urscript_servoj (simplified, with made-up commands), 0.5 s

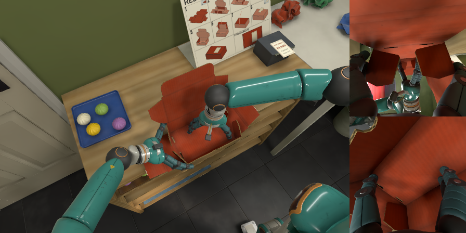R joints 92 16 -82 68 83 -79 16, 481 65 817, 0 -1 -100, 57 82 0, 126, tips 0 -74 146, 12 74 147, -12 74 147. L joints 60 71 -74 90 -30 42 -15, 472 189 833, 10 -82 -56, 99 3 13, 126, tips 0 97 130, 12 -83 140, -12 -88 137. Torso joints 468. Base. Camera 217 269 1531, 46 -13 -88, -36 -93 -5
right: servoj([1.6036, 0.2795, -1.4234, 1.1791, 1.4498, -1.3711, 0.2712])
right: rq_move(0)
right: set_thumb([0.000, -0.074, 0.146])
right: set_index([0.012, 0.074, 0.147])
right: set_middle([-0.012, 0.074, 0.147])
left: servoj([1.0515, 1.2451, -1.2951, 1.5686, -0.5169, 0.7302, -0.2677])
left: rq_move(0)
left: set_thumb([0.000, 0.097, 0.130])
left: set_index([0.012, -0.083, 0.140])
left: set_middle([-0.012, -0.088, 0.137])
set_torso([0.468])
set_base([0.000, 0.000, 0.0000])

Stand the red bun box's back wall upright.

right: servoj([1.5990, 0.2559, -1.4340, 1.1394, 1.4565, -1.3851, 0.2548])
right: rq_move(22)
right: set_thumb([0.000, -0.071, 0.147])
right: set_index([0.012, 0.063, 0.150])
right: set_middle([-0.012, 0.075, 0.146])
left: servoj([1.0539, 1.2417, -1.2906, 1.5483, -0.5157, 0.7472, -0.2759])
left: set_thumb([0.000, 0.092, 0.133])
left: set_index([0.012, -0.078, 0.143])
left: set_middle([-0.012, -0.080, 0.141])
set_base([0.000, 0.000, 0.0001])
